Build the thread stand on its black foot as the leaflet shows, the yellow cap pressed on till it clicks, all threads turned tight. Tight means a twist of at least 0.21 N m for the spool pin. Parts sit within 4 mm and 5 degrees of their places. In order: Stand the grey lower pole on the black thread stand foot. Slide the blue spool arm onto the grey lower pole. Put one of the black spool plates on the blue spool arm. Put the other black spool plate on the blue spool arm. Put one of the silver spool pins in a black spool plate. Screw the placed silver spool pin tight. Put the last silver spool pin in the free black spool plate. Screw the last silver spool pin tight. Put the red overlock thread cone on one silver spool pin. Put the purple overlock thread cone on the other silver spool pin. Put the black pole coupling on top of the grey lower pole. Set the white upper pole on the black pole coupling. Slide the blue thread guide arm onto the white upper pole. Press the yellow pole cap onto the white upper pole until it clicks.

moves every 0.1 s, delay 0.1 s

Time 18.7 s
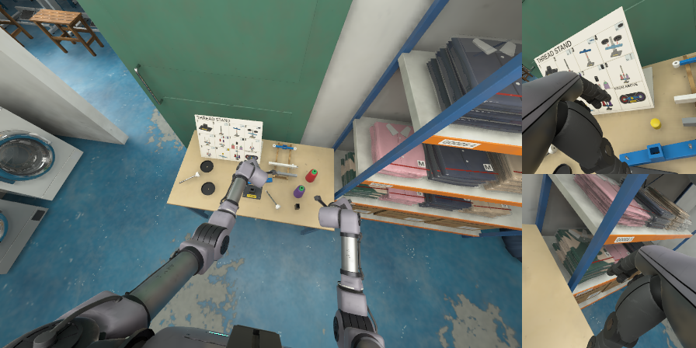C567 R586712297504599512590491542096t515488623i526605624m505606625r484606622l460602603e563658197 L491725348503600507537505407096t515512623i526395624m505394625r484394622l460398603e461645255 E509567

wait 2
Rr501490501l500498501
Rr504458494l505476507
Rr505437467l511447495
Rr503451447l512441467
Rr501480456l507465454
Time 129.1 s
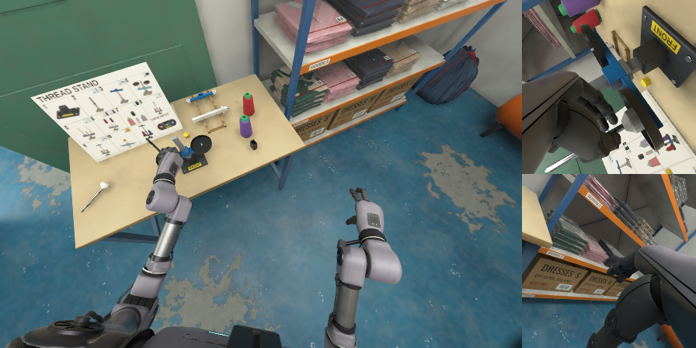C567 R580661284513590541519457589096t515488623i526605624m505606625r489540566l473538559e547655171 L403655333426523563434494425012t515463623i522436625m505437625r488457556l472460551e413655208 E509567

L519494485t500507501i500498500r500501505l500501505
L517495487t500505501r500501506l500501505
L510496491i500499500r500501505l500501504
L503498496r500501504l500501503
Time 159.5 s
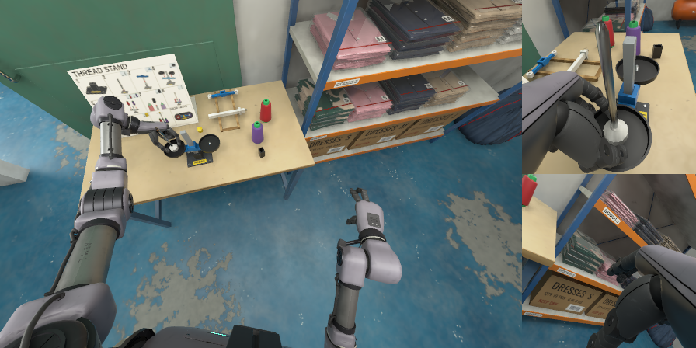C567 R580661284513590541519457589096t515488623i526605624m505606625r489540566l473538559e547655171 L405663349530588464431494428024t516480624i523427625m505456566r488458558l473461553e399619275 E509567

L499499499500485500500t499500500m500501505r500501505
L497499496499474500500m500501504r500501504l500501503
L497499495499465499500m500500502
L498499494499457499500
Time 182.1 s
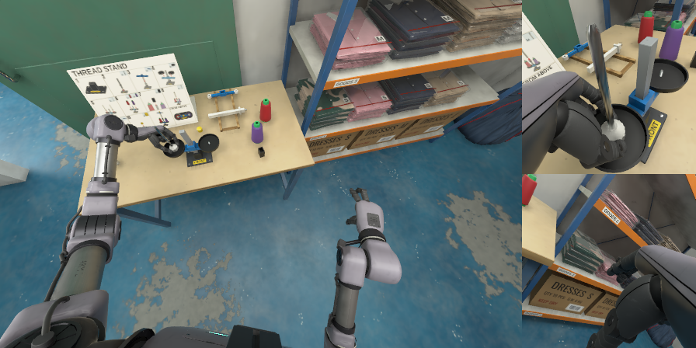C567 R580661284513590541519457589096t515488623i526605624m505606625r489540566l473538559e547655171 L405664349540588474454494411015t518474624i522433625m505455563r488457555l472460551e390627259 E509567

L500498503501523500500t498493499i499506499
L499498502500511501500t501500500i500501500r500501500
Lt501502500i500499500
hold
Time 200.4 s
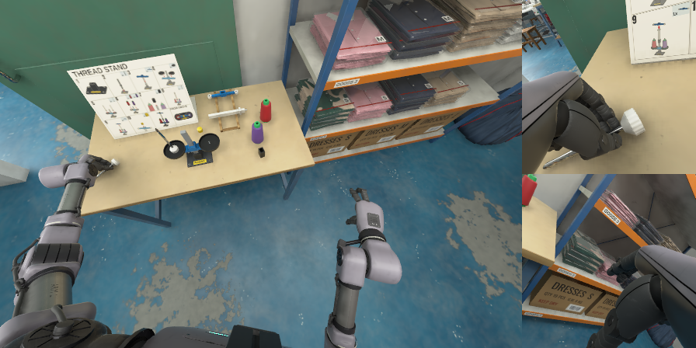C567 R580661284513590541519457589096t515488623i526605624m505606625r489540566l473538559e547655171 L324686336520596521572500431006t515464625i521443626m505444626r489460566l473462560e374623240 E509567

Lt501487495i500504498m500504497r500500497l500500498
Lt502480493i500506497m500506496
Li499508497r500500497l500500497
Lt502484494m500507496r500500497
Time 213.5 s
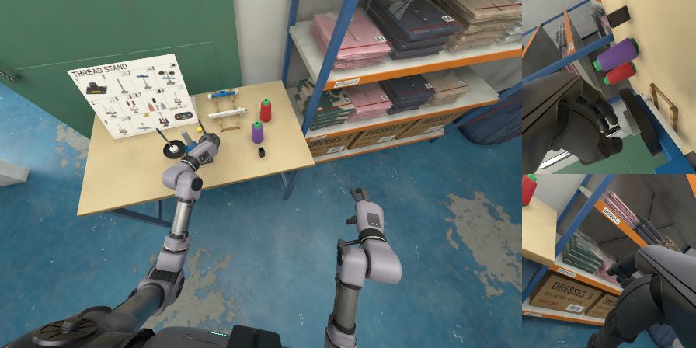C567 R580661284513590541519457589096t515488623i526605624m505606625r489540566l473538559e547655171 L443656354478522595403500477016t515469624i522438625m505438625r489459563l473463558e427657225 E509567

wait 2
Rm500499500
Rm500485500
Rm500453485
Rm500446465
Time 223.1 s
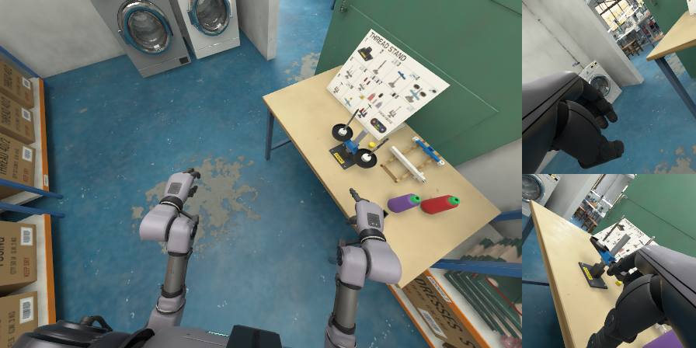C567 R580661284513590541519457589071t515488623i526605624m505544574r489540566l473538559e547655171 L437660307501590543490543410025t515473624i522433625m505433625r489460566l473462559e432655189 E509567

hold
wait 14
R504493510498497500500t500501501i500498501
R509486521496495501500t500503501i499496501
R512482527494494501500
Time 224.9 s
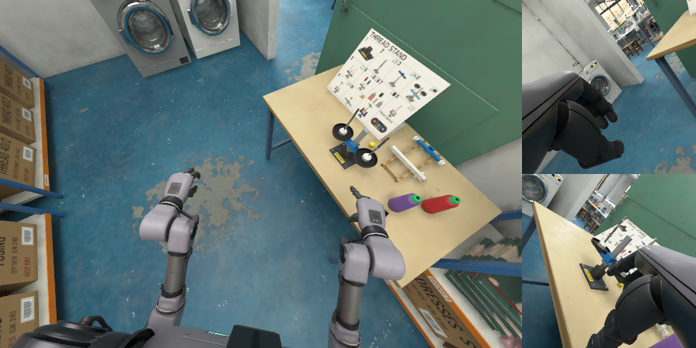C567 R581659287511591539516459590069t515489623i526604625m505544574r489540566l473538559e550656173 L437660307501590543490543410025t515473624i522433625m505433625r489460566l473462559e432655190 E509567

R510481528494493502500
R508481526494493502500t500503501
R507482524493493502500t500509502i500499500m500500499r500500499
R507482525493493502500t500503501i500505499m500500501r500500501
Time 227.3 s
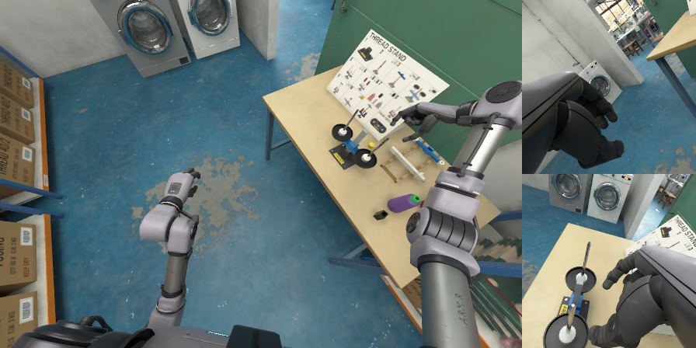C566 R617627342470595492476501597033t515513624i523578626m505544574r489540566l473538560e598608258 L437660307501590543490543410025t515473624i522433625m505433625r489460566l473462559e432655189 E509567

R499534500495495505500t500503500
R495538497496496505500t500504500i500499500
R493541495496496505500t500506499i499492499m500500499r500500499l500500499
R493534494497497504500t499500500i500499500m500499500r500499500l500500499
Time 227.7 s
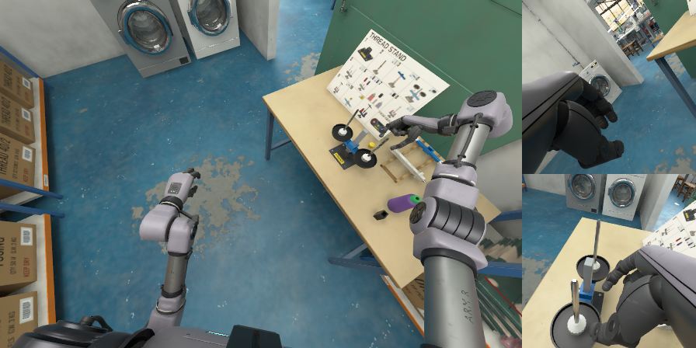C567 R616642341462591482469505595027t515517624i523575625m505544574r489540566l473538560e596602262 L437660307501590543490543410025t515473624i522433625m505433625r489460566l473462559e432655189 E509567

R495524496498498502500t499500500i500502500m500499500r500500501l500500501
R498514498498499501500t500499500m500500501r500500501l500500501
Rm500501500
R500500501
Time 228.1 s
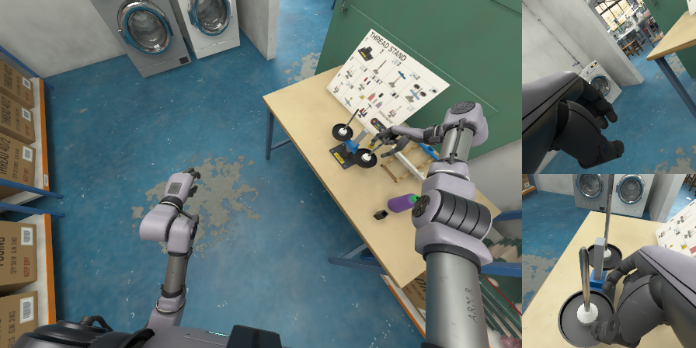C567 R614651339459589478466507594026t515518624i523575625m505543575r489540567l473538560e595597265 L437660307501590543490543410025t515473624i522433625m505433625r489460566l473462559e432655189 E509567

hold
hold
hold
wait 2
R497507498t500502500i500498500r500500499
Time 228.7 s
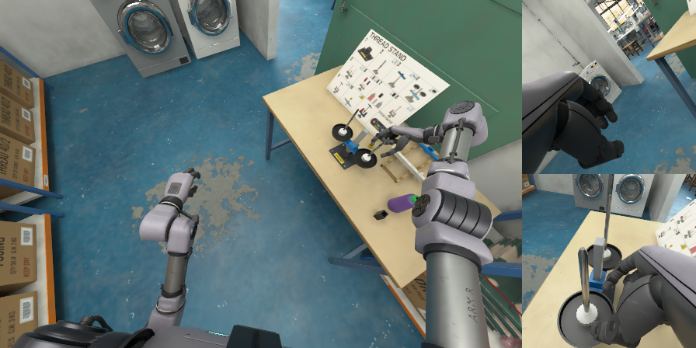C567 R614651339459589478466508594026t515518624i523575625m505544574r489540567l473538560e595597265 L437660307501590543490543410025t515473624i522433625m505433625r489460566l473462559e432655189 E509567

R494514497t500506499i499494499m500500498r500500498l500500498
R493516496501499500500t500501500i500499500m500499500r500500499l500500499
R493515497t501505500i500496500m500500499r500500499l500500499
R494513497t500498501i500502501m500500501r500500501l500500501
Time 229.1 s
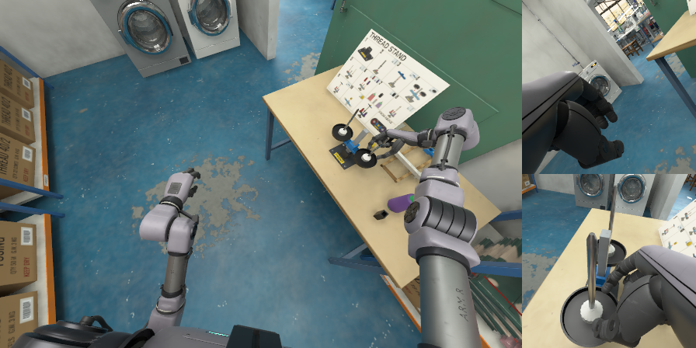C567 R612656338460589478465507593021t515521624i523571625m505544573r489540565l473538559e594604262 L437660307501590543490543410025t515473624i522433625m505433625r489460566l473462559e432655189 E509567

R495512497
R496510498
R496508498t500502500i500498500
R498504499t500506500i499494500
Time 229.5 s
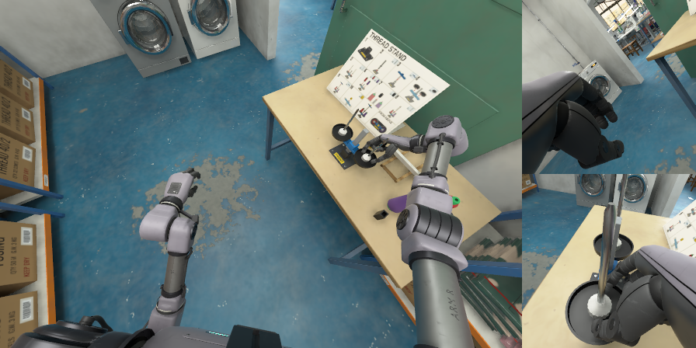C567 R609661337460589478465507593023t515520625i523573626m505544574r489540566l473538560e594610260 L437660307501590543490543410025t515473624i522433625m505433625r489460566l473462559e432655189 E509567

R500502499500501500500
Rt500501500i500498500
R501500500500502500500t500508498i499491497m500500499r500500499l500500499
R501500499500511500500t501516496i498483495m500500497r500500497l500500497
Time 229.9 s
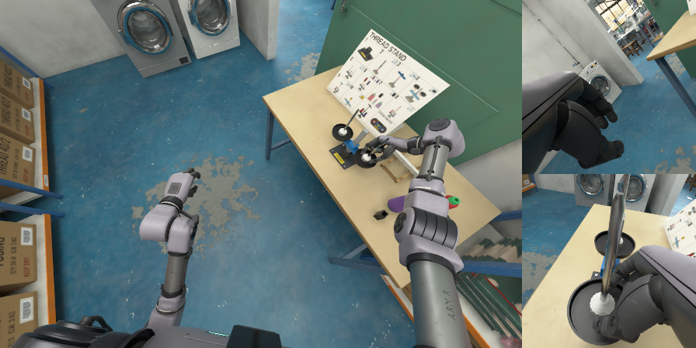C567 R609662336460589479466507594016t515525625i522568626m505544574r489540566l473538560e593612259 L437660307501590543490543410025t515473624i522433625m505433625r489460566l473462559e432655189 E509567

R501500498500521500500t502521494i498480493
R500501495500531500500i498480493m500500497r500500497l500500497
R500500494500538500500t504518495i498482494m500500497r500500497
R498500494501542501500t505516496i499483495m500500497r500500497l500500498
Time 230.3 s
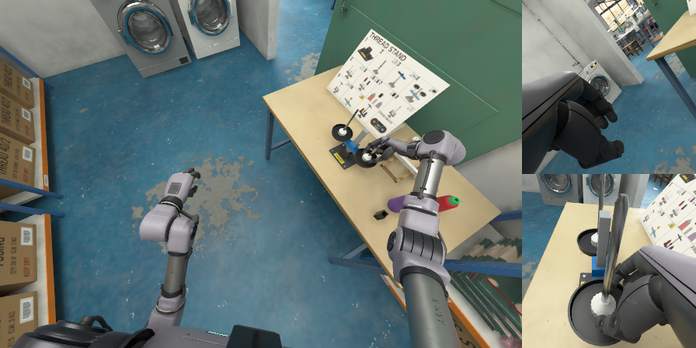C567 R609663336456589491495507600012t513527624i522566625m505544571r489540563l473538556e594627246 L437660307501590543490543410025t515473624i522433625m505433625r489460566l473462559e432655189 E509567

R497500495501546501500t505514496i499485495m500500497r500500497l500500498
R496500494500548501500t505513497i499486496m500500497r500501497l500501498
R496501495500547500500t504511498i499488497m500500497r500501497l500501498
R495501496500548500500t503510498i499489497m500500497l500501498
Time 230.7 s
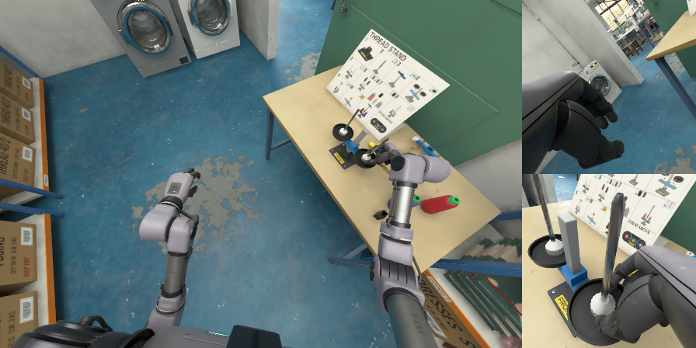C567 R608662335459589521558507581013t514527624i522566626m505544567r489540559l473538554e585643231 L437660307501590543490543410025t515473624i522433625m505433625r489460566l473462559e432655189 E509567

R495501497500547500500t502509498i499491497m500500497r500501498
R494500498500548500500t502507499i499493498m500501498l500501499
R494500499499549499500t502506499r500501500
R493500500499548499500m500500501
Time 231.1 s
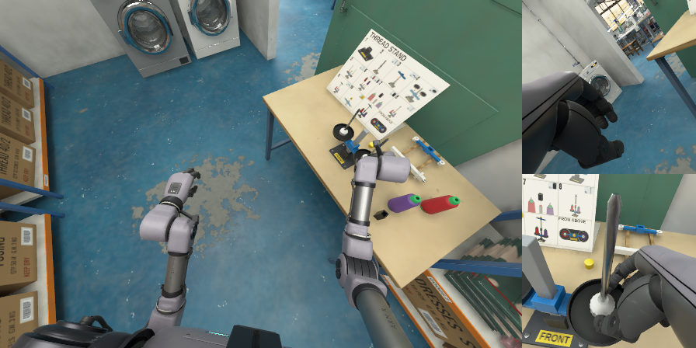C567 R607662334483588544597508521014t515526624i522567625m505544563r488542556l472539552e564648235 L437660307501590543490543410025t515473624i522433625m505433625r489460566l473462559e432655189 E509567

R493500501499548500500i499494498
R494500502499548500500r500500501l500500501
R494500504498548500500t502508498
R495500504498542500500t502510498i499491498
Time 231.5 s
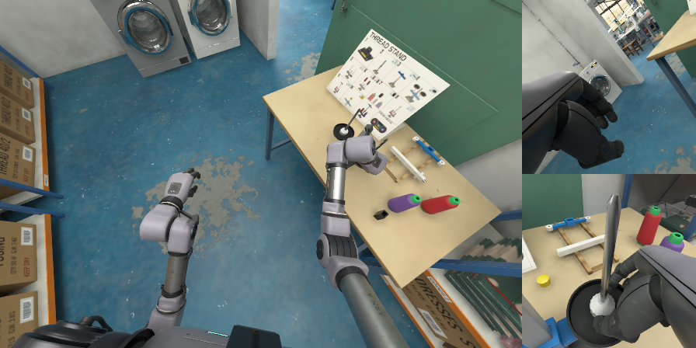C567 R606663334517588544587508451014t515526625i522566625m505544564r488542557l472540552e552640250 L437660307501590543490543410025t515473624i522433625m505433625r489460566l473462559e432655189 E509567

R497500503499531500500t502510498i499490498r500500499l500500499
R498500501499518500500t501504499i499495499r500500499
Rt500499500i500500499r500500501l500500501
R500500500500502501500t500499500r500500501l500500501
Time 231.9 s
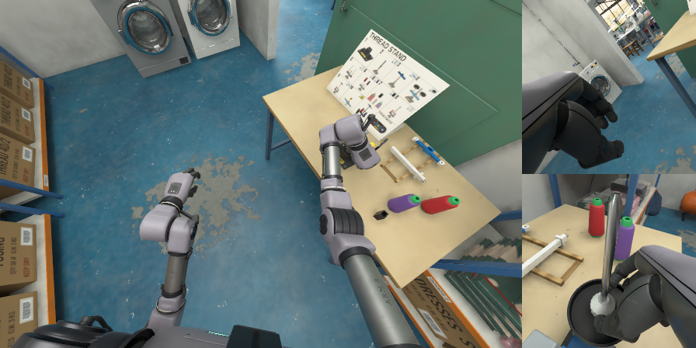C566 R605663334535588531554507416014t514527624i522567626m505544564r488542556l472540552e552626264 L437660307501590543490543410025t515473624i522433625m505433625r489460566l473462559e432655189 E509567

Rt501499500i500501500
Rt501499500i500501500
Rt501498500i500502500
Rt500494500i500504500m500500502r500499501l500500501
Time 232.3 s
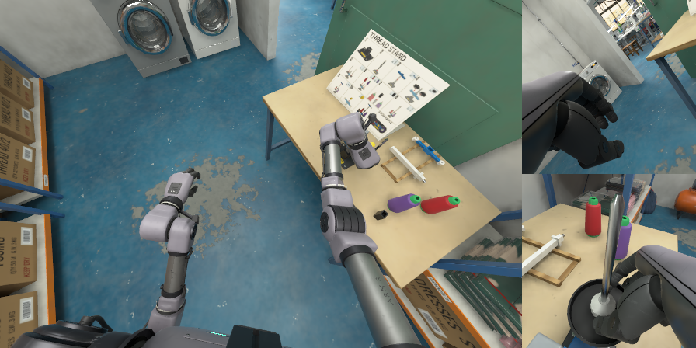C567 R605663334535589530553508415017t515525624i522569625m505544564r488542557l472540553e552625265 L437660307501590543490543410025t515473624i522433625m505433625r489460566l473462559e432655189 E509567

Rt500495500i500504500m500499505r500499504l500499504
Rm500499507r500499505l500499504
R500499499499495500500m500500506r500499505l500499504
R500498498499487500500m500500504r500499504l500499503
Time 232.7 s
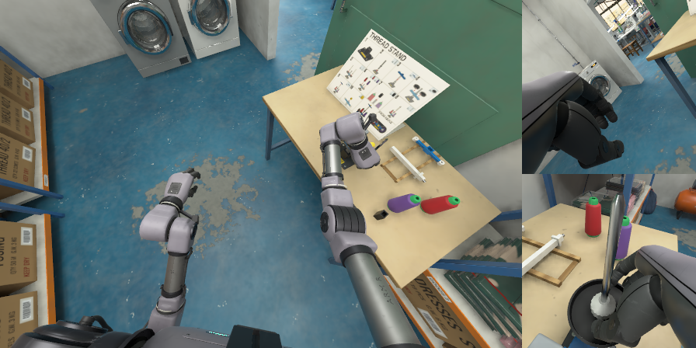C567 R605663334535589530553508415023t515520624i523573625m505543569r489541561l473539556e552625265 L437660307501590543490543410025t515473624i522433625m505433625r489460566l473462559e432655189 E509567

R501499497499477500500m500500503r500499503
R502499497500467500500r500500502
R504499497500458500500l500500501
R506499498500451500500
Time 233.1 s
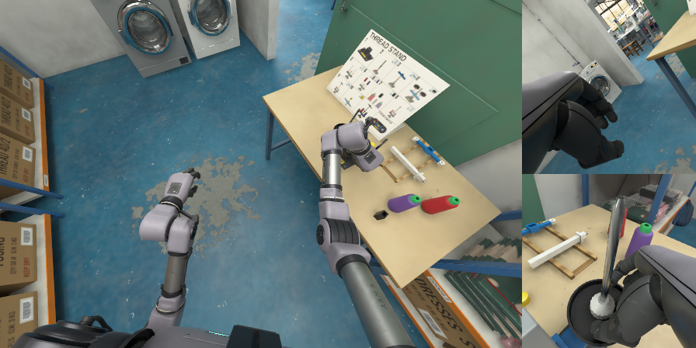C567 R605662334523589539578507438024t515519624i523573625m505543574r489540565l473538559e551635255 L437660307501590543490543410025t515473624i522433625m505433625r489460566l473462559e432655189 E509567

R508499499500448500500
R508500500501446500500
R506500502501446500500
R505499503500447500500
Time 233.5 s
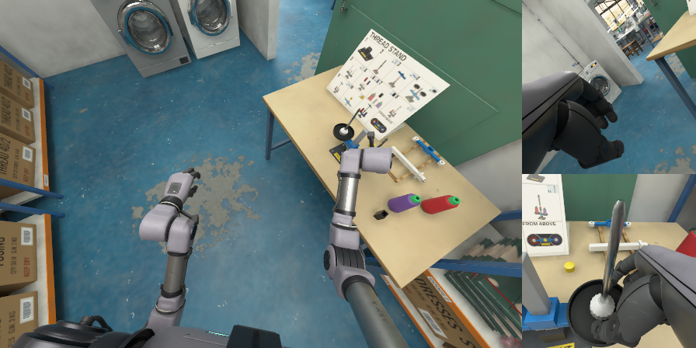C567 R607662334489589543599507510024t515519624i523573625m505543574r489540566l473538560e560647238 L437660307501590543490543410025t515473624i522433625m505433625r489460566l473462559e432655189 E509567

R505499504500447501500
R505499505500446502500
R505498505500446502500
R504499506500448502500
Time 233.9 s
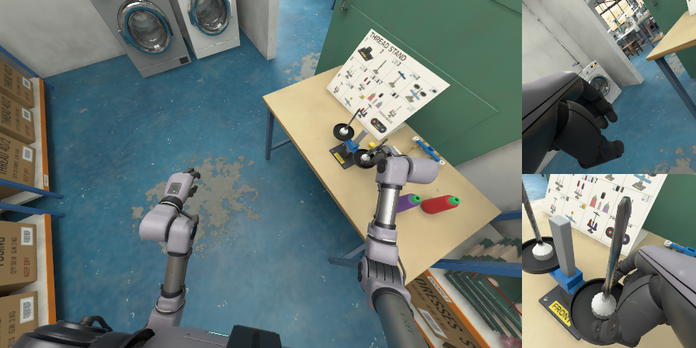C567 R607662334461590521560507580024t515519624i523573625m505543574r489540566l473538560e583643232 L437660307501590543490543410025t515473624i522433625m505433625r489460566l473462559e432655189 E509567

R502500506500451502500
R501500506500456501500i500501500
R500500505500464501500t500504500i500498500
R498500503500475501500t500505500i499497500
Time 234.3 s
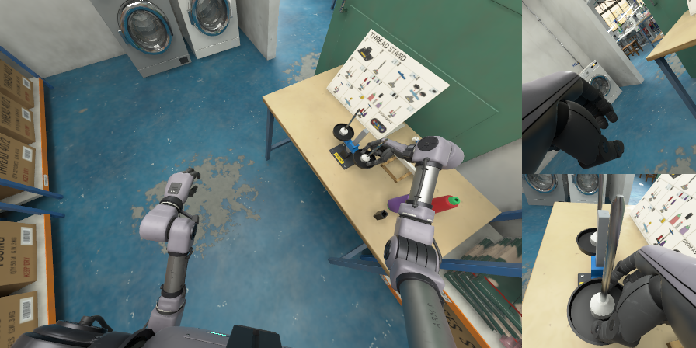C567 R608662335456589489490508599024t515519624i523573625m505543574r489540566l473538560e594626247 L437660307501590543490543410025t515473624i522433625m505433625r489460566l473462559e432655189 E509567

R498499501500485500500t500505500
Rt500504500i499497500
R501500499500506500500t500499500i499497500
R501501498500517500500i500497500
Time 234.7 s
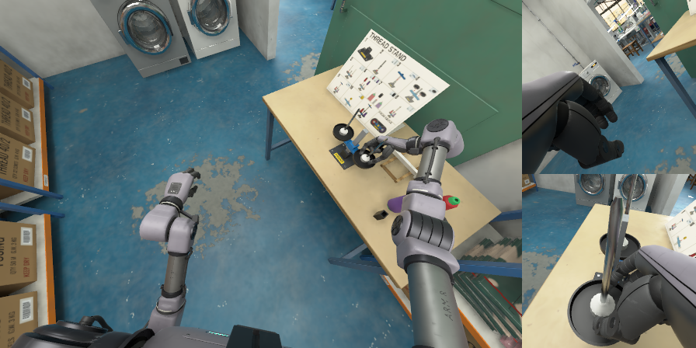C567 R607662336460589478466508594018t515524624i523570625m505543574r489540566l473538560e593614258 L437660307501590543490543410025t515473624i522433625m505433625r489460566l473462559e432655189 E509567

R501502496500527500500t500501500i500501500
R500501495500537500500t501515497i499489497m500500498r500500499l500500499
R499500494500543500500t503527492i498477492m500500497r500500497l500500497
R498500494501546500500t504532487i498470487m500500497
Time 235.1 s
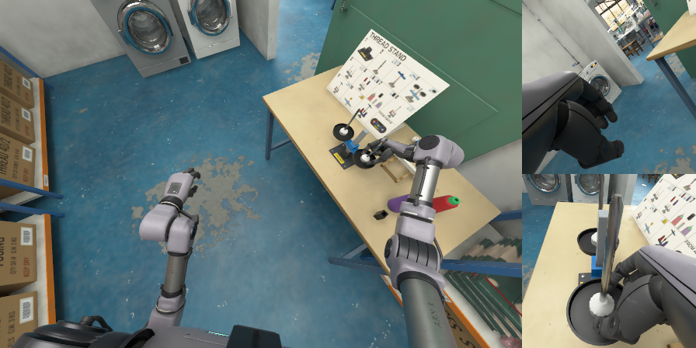C567 R608662335455589495504508600014t514526624i522567625m505543574r489540566l473538559e593630242 L437660307501590543490543410025t515473624i522433625m505433625r489460566l473462559e432655189 E509567

R497500495501547500500t505528489i498472488m500500497r500500497l500500498
R497500496500548500500t507526491i498473489m500500497r500500497l500500498
R497500497500548500500t508524492i498475490m500500497l500500498
R496500497500548499500t507521494i498478492m500500497r500500497l500500498
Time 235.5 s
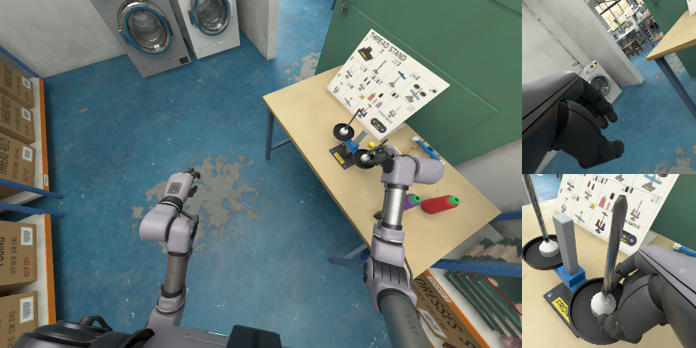C567 R607662334462589525568508573010t511529623i522567625m505543569r489540562l473538556e581645231 L437660307501590543490543410025t515473624i522433625m505433625r489460566l473462559e432655189 E509567

R495500498500549499500t507517495i499482494m500500497l500501498
R495500499500548499500t506514496i499484495m500500497r500501497l500501498
R495500500500549499500t505512497i499486496m500500497l500501498
R494500501499548499500i499487496m500501498r500501498l500501498
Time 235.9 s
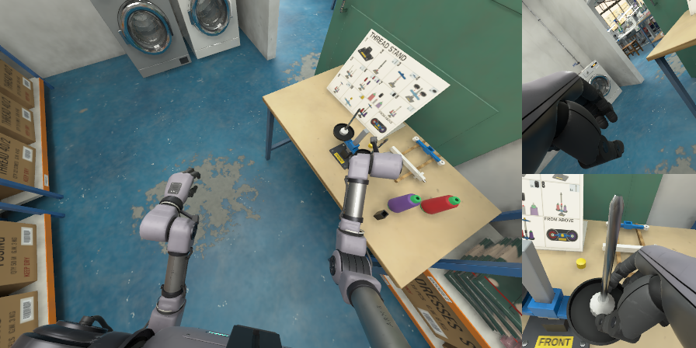C567 R606663333489589545599508509012t514528624i522567625m505543565r488541558l473539553e560647238 L437660307501590543490543410025t515473624i522433625m505433625r489460566l473462559e432655189 E509567

R494500503499548499500t504514497i499485496r500501499
R494500504499549499500t504516496i499484495m500501499r500501499l500501499
R495499504499544499500i499483495m500501499r500501499
R497499503499534499500i499484495
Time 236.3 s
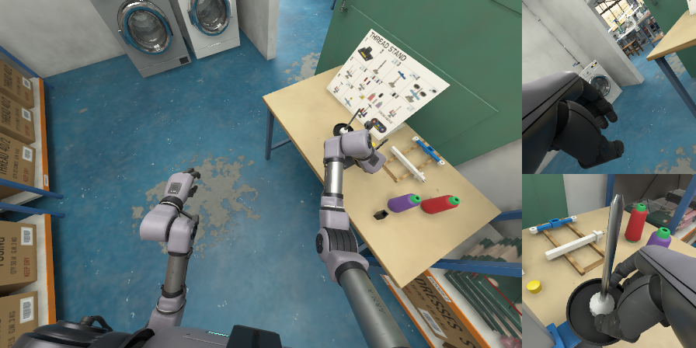C567 R605663334522589540580508440013t514528624i522567625m505544563r488542556l472540551e551636254 L437661307501590543490543410025t515473624i522433625m505433625r489460566l473462559e432655189 E509567

R498500502499522500500t502509498i499491498
R499500500499511500500t500501500i500499500m500499501r500500501
Rt500499500i500501500
hold
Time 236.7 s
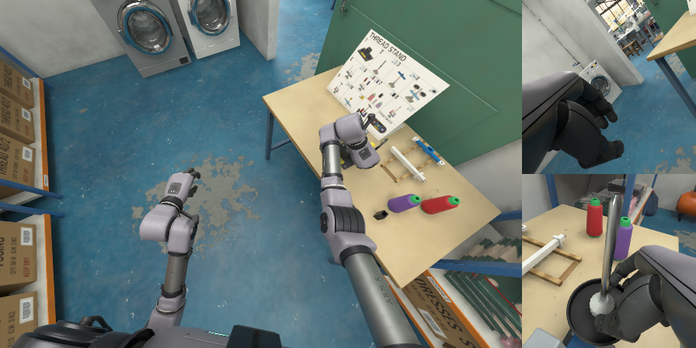C566 R605662334535589529553506416014t514527624i522568625m505545563r488543556l472540551e552625265 L437660307501590543490543410025t515473624i522433625m505433625r489460566l473462559e432655189 E509567

Rt501499500i500501500
hold
Rt500496500i500504500
Rt501493500i501505500m500500505r500498504l500498504
Rm500500506r500499505l500499504
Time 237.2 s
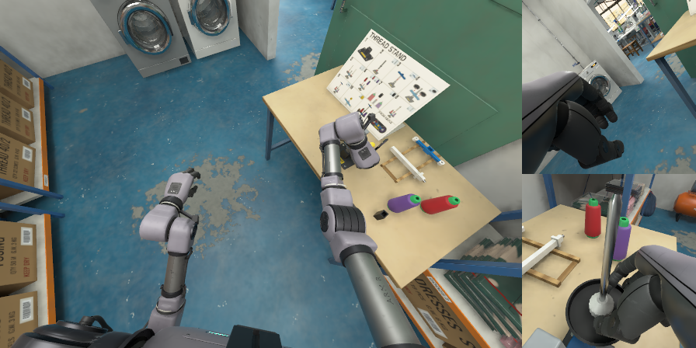C567 R605663334535589529553506416017t514525624i523570626m505544564r488543557l472540551e552625265 L437660307501590543490543410025t515473624i522433625m505433625r489460566l473462559e432655189 E509567

R500500500500499500500t501497500i500501500m500500506r500499505l500499505
R500499500501493500500m500500506r500499505l500499504
R501499499501485500500r500499504l500499504
R502499497500474501500
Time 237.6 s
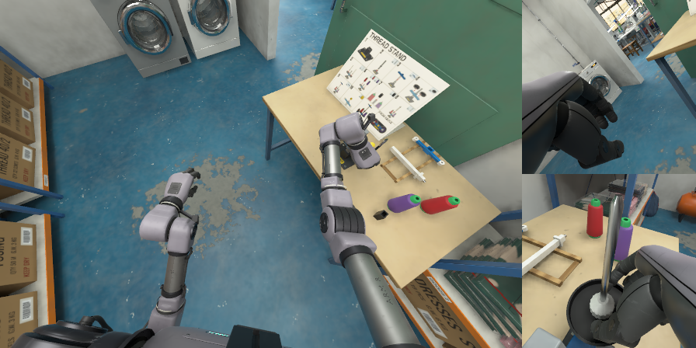C566 R605662334534589531557507418025t515519624i523574626m505544571r489541563l473538557e552626263 L437660307501590543490543410025t515473624i522433625m505433625r489460566l473462559e432655189 E509567

R504499497500464501500m500500501
R506499497500456500500r500500501
R507499498501450499500
R506499499501447499500
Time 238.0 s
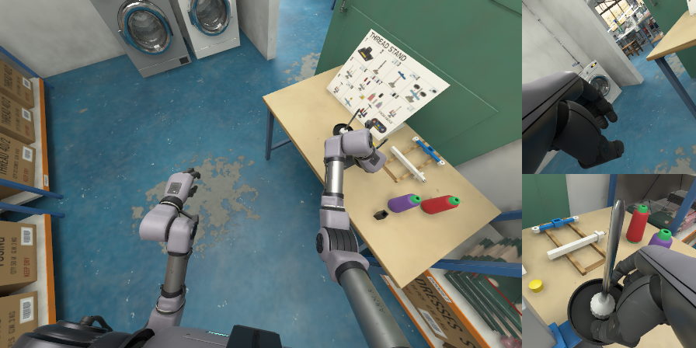C567 R606662334513589543590508457025t515519624i523574625m505544574r489540566l473538559e552640249 L437660307501590543490543410025t515473624i522433625m505433625r489460566l473462559e432655189 E509567

R506500500500447500500
R507500502501447500500
R506499504501447501500
R505499504500447501500
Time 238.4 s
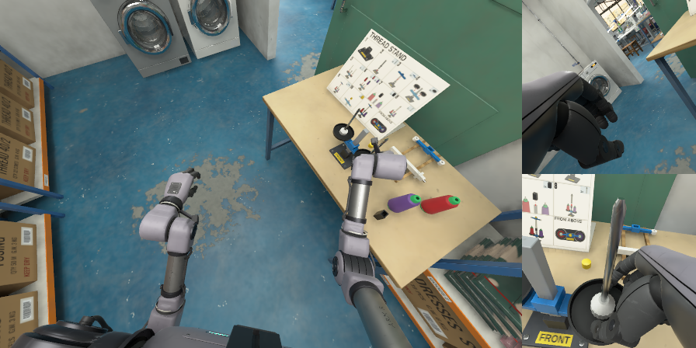C567 R607662334478589540593507536024t515519624i523574625m505544574r489540566l473538559e567648234 L437660307501590543490543410025t515473624i522433625m505433625r489460566l473462559e432655189 E509567

R504498505500445501500
R504499506500445501500
R504499507500447501500
R502499506500453502500
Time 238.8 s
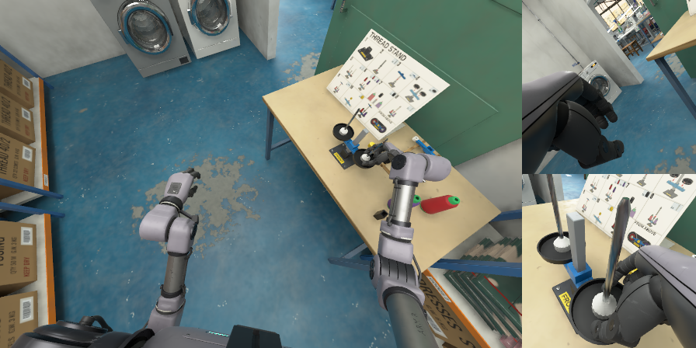C567 R607662335457589510537507593024t515519624i523574625m505544574r489540566l473538559e589639234 L437661307501590543490543410025t515473624i522433625m505433625r489460566l473462559e432655189 E509567

R500500505501459502500t500501500i500499500
R499500504501468501500t500505500i500495500
R499500502500477500500
R499499501500488500500t500504500i500495500
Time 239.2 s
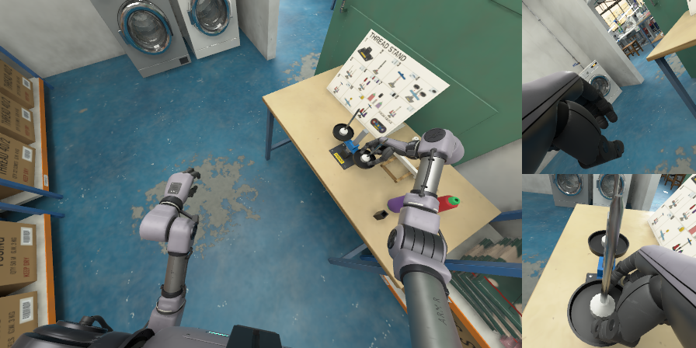C567 R608662336457589483476507597022t515521624i523572626m505544574r489540566l473538559e594620253 L437660307501590543490543410025t515473624i522433625m505433625r489460566l473462559e432655189 E509567

R499500500500498500500t500504500i500496500
R501501499499509499500i500496499
R502501497499520499500t501516496i499485495m500500498r500500498l500500498
R501501496500532500500t503526492i498476491m500500497r500500497
